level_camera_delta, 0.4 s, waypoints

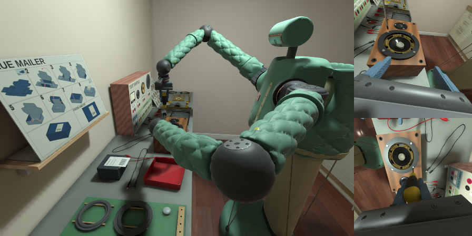R -80 329 1055, 0 100 1, -100 0 0, 29. L -22 459 861, 29 53 80, 94 0 -35, 110. Base. Camera 1443, 0 40 92, 100 -1 0

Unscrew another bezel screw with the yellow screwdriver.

R499509501500500500490 L500500500 B500500500
